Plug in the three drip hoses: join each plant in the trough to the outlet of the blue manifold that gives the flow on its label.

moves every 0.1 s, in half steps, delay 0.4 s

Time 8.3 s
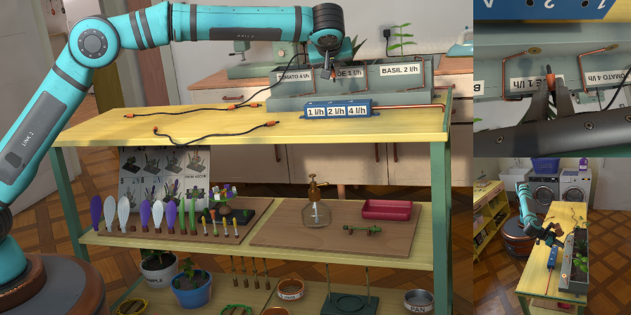C518 R556574623516561578401506515012

hold
R499502504
hold
hold
hold
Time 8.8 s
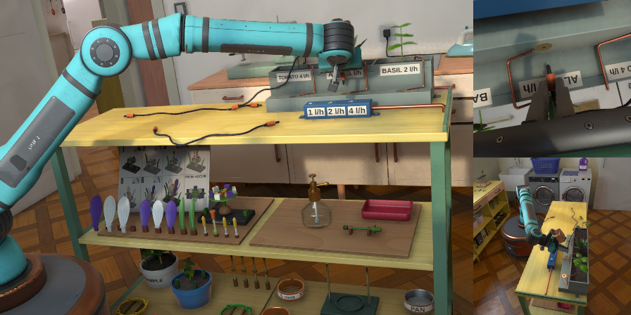C518 R562577628519550584402500522012

R497504497
R496512493
R496522491502500500500
R497528488
R498528492
R499526494500500500500
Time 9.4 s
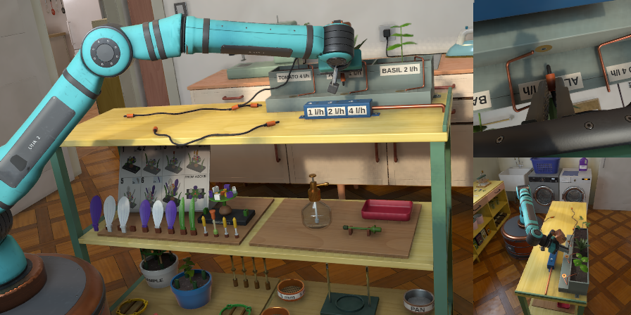C518 R562578629519550585402500522012

R498518498498500500500
R498512498
R498508500
R498506500498500500500
hold
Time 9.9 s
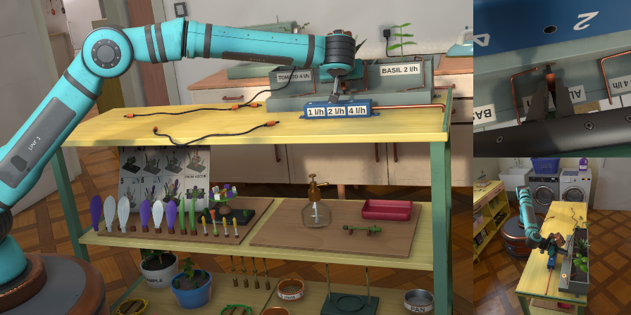C518 R562584627519549585402500522012

hold
R498512500498500500500
R498518502496500501500
R498526502
R498526502
R498526502497500503500
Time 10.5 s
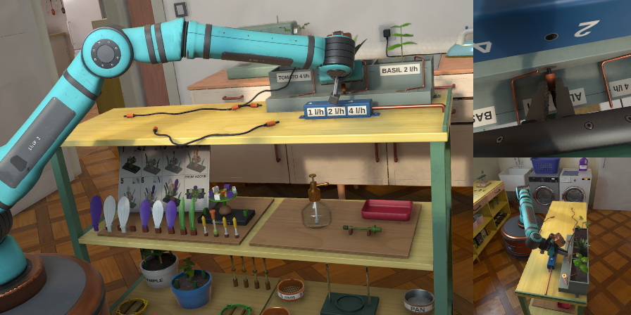C518 R562585627519550585402500522012

hold
hold
hold
R499526504492500502500
R499528504
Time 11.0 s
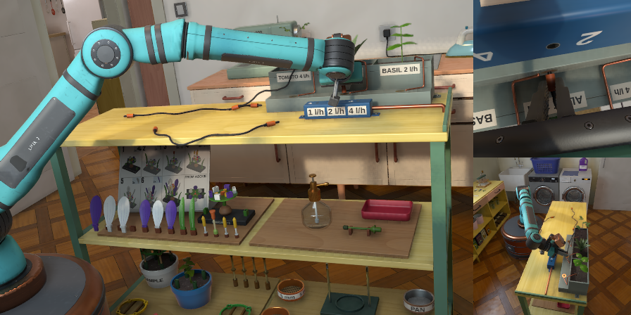C518 R562586627520550585403501522012

R499530506490500502500
R499530506490500502500
R499528506
R499526506
hold
hold
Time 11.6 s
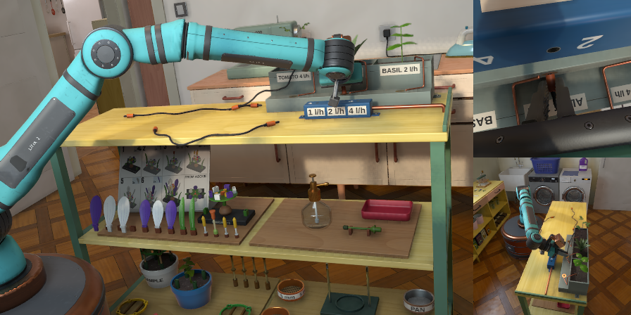C518 R562587627520551584403501522012

R499518504496500501500
R498510502
R498502500500500500500
R498494498
R498492498
R496492499500500498500
hold
R496492499502500498500
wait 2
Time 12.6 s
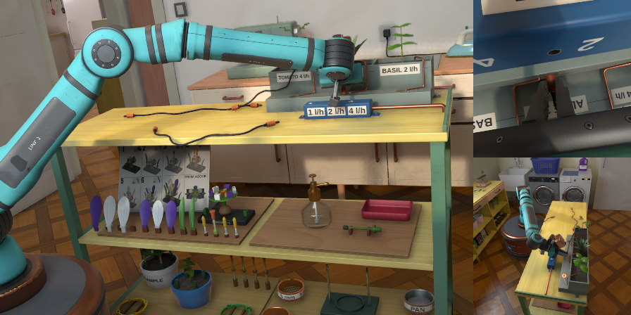C518 R562588627520552583403501522012

R498492499
R498492499500500500512
hold
hold
hold
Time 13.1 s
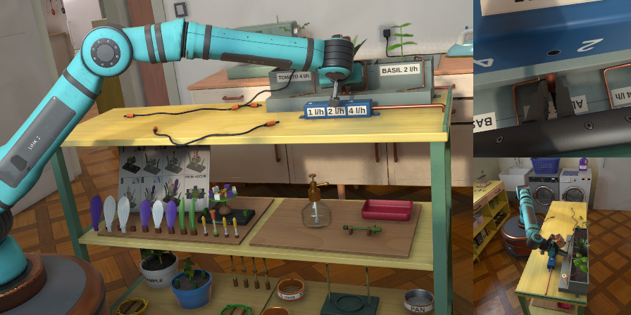C518 R562588627520551583403502523012

hold
R497496497
R496492491
R493486479
R484476467498502500508
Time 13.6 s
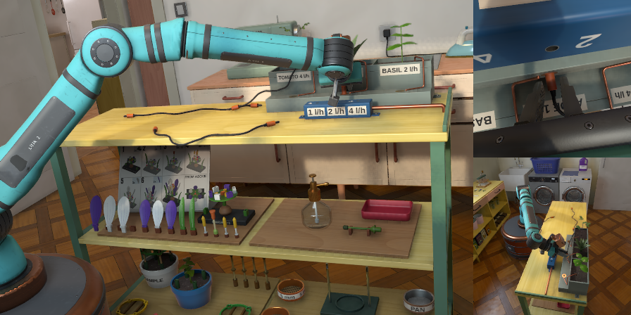C518 R562587628520552583403502523024

R469466456495506503500
R445454451487512507500
R422442451480520511500
R403436453472526513500
R392432452469530515500
R387430453467532515500
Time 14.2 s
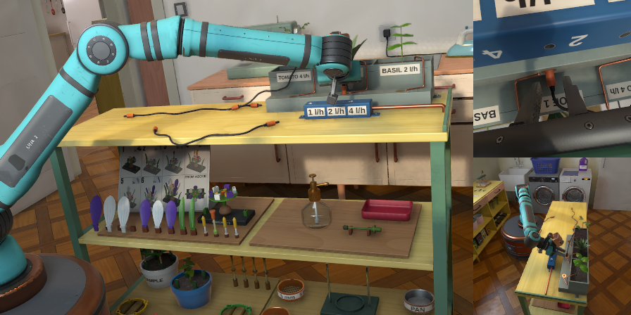C518 R560585623521553582403502524032

R385430452466532517500
R385430452466532517500
R388432453466532517500
R404440457471528514500
R426454468478520511500
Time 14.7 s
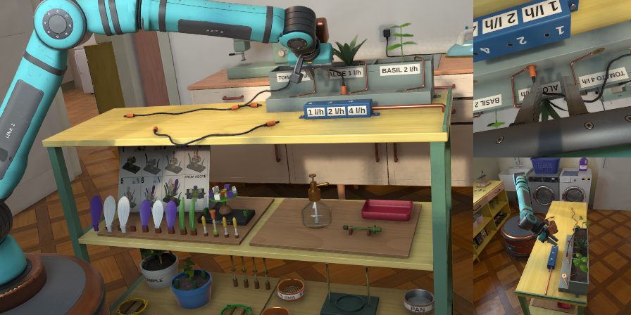C518 R544574615528566570407499538032

R454472478486514507500
hold
R489492496
hold
hold
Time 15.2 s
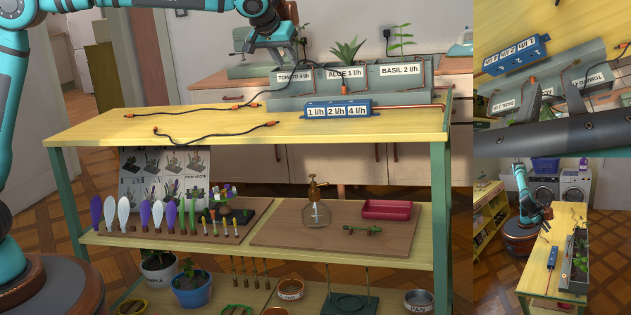C518 R521561606532583546419500558032

hold
R494498502501502502500
R492502509501506504500
R481510525500518513500
R471518541500530520500
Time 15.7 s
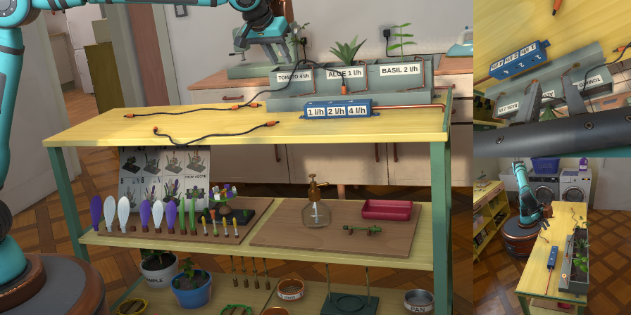C518 R519559604532585542421500561032

R460526558500544528500
R451530571501552534500
R447534580500558537500
R443536583500560537500
R444536583500562539500
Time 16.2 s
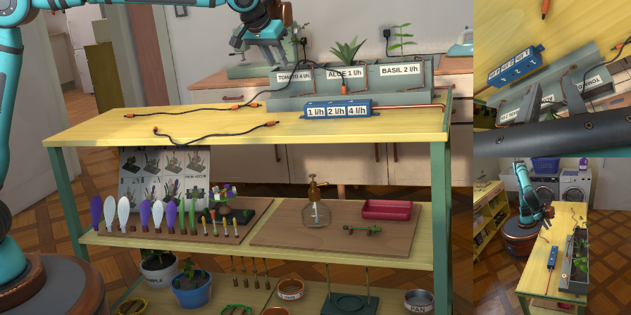C518 R516561608531586540426496567032

R443536583500562539500
R445538583502562540500
R444538584502562539500
R444536583501562539500
R443536583501562540500
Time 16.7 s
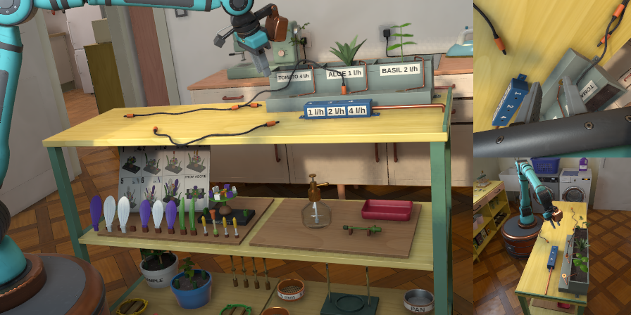C518 R505569625521594529464480591032

R444536584501562540500
R444538584501562540500
R443536583501560540500
R444536582501560539500
R449538578501556536500
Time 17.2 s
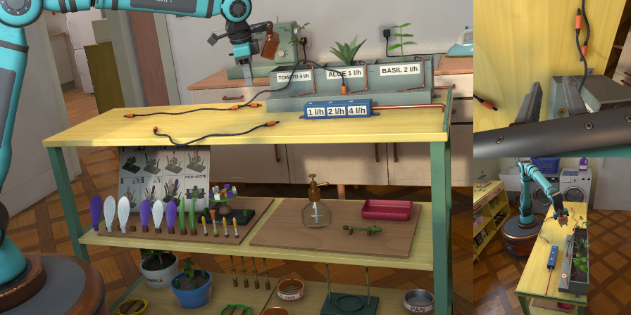C518 R495577642505597524512476596032

R456544569501550533500
R468546550501538525500
R480544534502526516500
R491534518502514509500
R495524507
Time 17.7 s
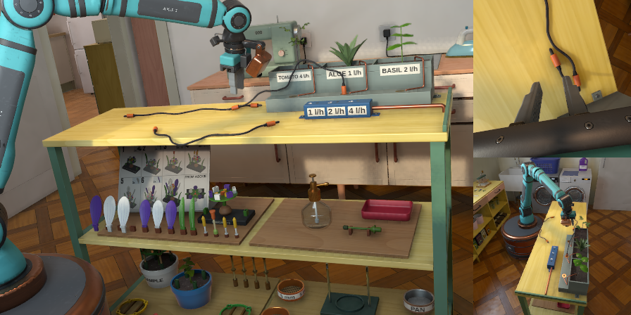C518 R484585659490596525555484582032

R499512501
hold
R499498499
hold
hold
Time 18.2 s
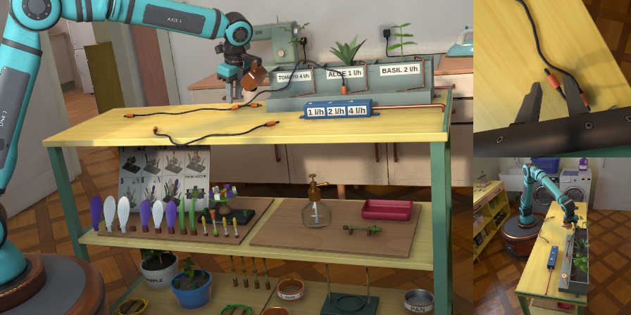C518 R481593665484595528568490573032

R500504497
R501512499500502500500
R504522499
R504528499501502501500
R504524499
R501518499
hold
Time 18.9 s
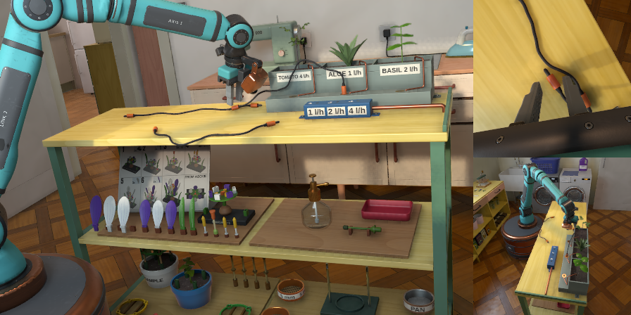C518 R481595665484595528568490572032

hold
R499500499
R499498499500500500468
hold
hold
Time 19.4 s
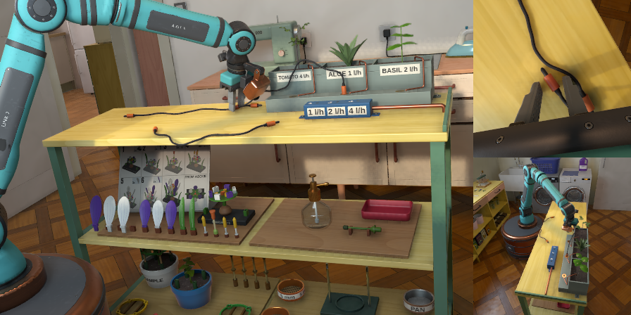C518 R482600665484594529569490572032

hold
hold
hold
hold
hold
R499492499500500497500
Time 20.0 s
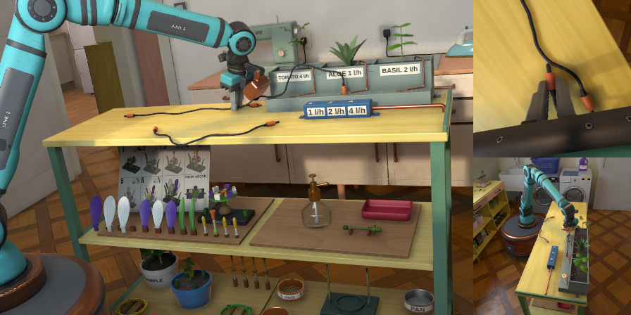C518 R482600665484594529569490572012

R499486499
R502470496499498493500
R507456490496494487500
R520444475491488479500
R537440457487484468500
R557446438483478457500
R574454420479474447500
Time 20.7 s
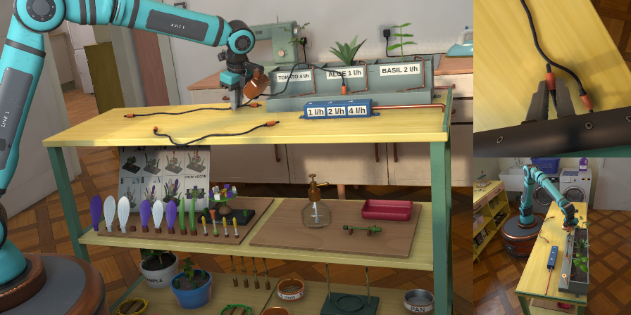C518 R482598665485595528569489572012

R584458409477470442500
R589460404475468440500
R592462401474468439500
R592460399475468436500
R591460400476468436500
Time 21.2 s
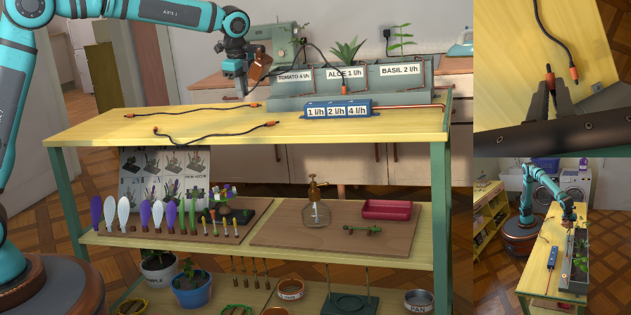C518 R491588656504598519556482581012

R591460400474468435500
R591460401475468437500
R592462402475468436500
R591464403475468437500
R589468410477470440500
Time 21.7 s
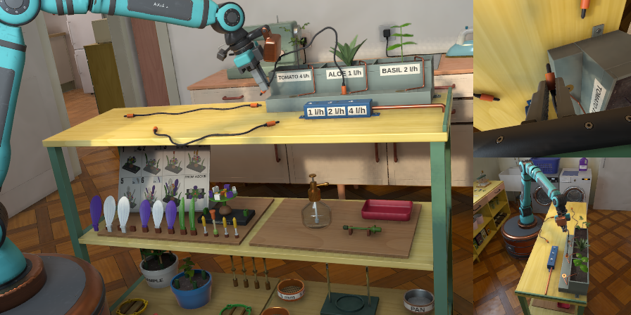C518 R509581637541591508528479594012

R582482426479474449500
R576496444484480458500
R564512467487486469500
R552522482492490479500
R535518493495494487500
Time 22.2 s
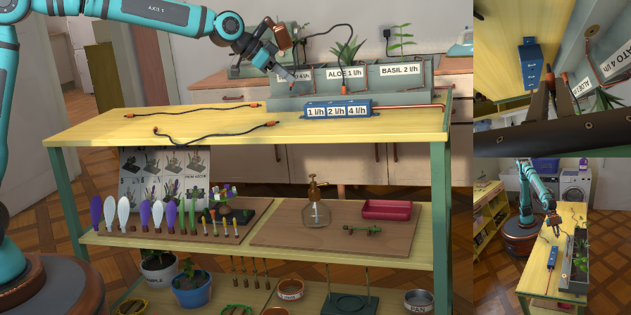C518 R528574618574567507500490599012

R522512498499496492500
hold
R504500499
hold
hold
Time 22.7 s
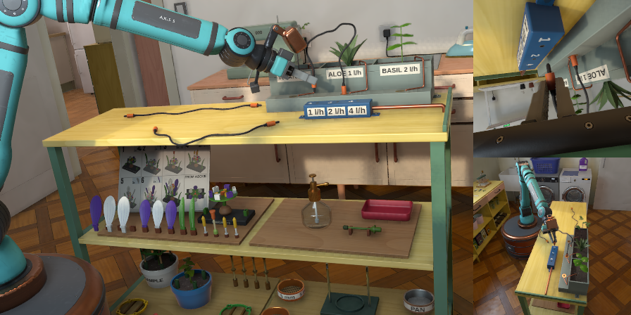C518 R540576611585551510488500599012

hold
hold
R494504497
R493512495
R491522493
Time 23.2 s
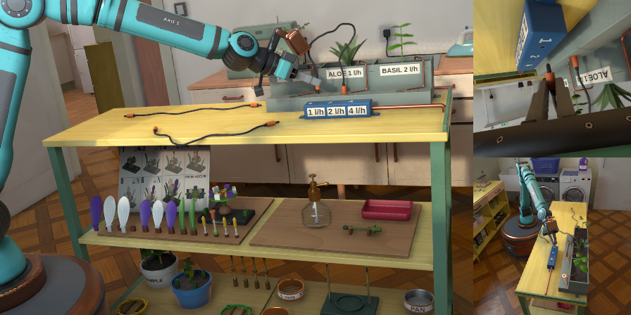C518 R542577611586550511487500599012

R491528495500500498500
R492528497
R494526499500500500500
R496522499
R498516500500500502500
hold
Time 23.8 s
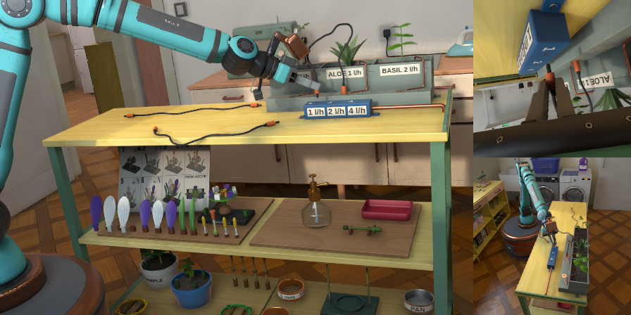C518 R541581611586550511487500599012

hold
hold
R500512500
R500518500499502504500
R502526500499502506500
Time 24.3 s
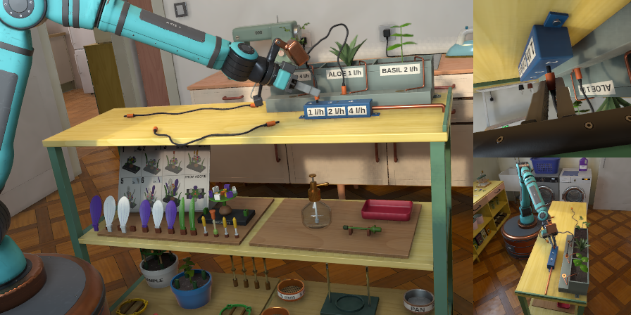C518 R541584611586550511487500599012

R502532500499500506500
R502532498499500506500
R504536499
R504536499499500508500
hold
hold
